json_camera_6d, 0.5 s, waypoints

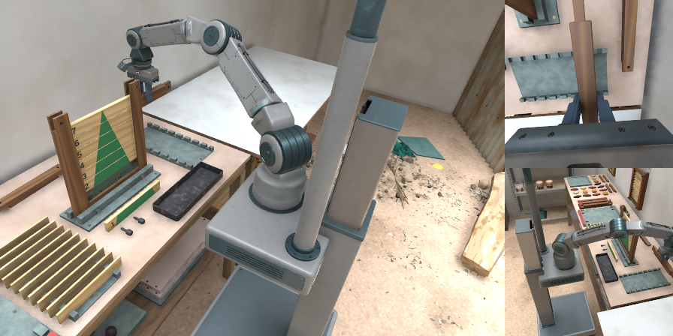R -408 -270 1358, -9 80 60, -88 -34 32, 25. Base. Camera 827, 10 -79 -60
{"arm": {"position": [-0.408, -0.270, 1.358], "rotation": [-0.460, 0.498, -0.735, -0.883, -0.344, 0.319], "gripper": 0.025}, "base": [0.000, 0.000, 0.000]}

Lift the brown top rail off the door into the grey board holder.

{"arm": {"position": [-0.439, -0.190, 1.430], "rotation": [-0.460, 0.499, -0.734, -0.882, -0.349, 0.315], "gripper": 0.000}, "base": [0.000, 0.000, 0.000]}
